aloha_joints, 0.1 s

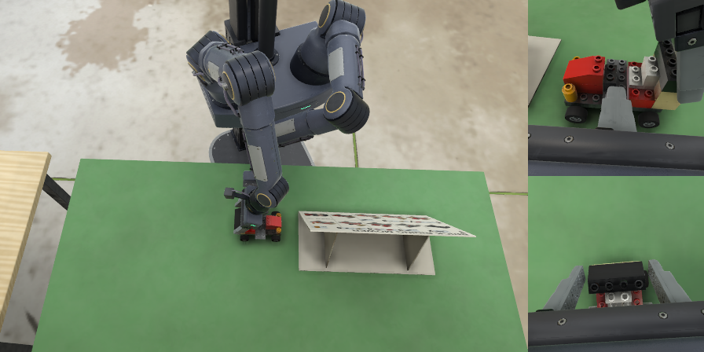R joints -18 56 -24 101 146 -42 143, 437 -263 89, -14 -38 -91, -93 37 -1, 75. L joints -25 94 25 101 25 -79 137, 427 -188 58, 82 -32 -47, -36 -93 0, 0. Torso joints 573. Base. Camera 830 -368 1214, -40 18 -90, 36 93 3
[-0.438, 1.640, 0.439, 1.754, 0.431, -1.376, 2.398, 0.00, -0.309, 0.972, -0.421, 1.763, 2.547, -0.741, 2.504, 0.68, 0.573, 0.000, 0.000, 0.000]

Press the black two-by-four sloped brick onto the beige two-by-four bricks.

[-0.439, 1.614, 0.454, 1.775, 0.448, -1.379, 2.385, 0.00, -0.309, 0.974, -0.420, 1.760, 2.548, -0.742, 2.503, 0.68, 0.573, 0.000, 0.000, 0.000]
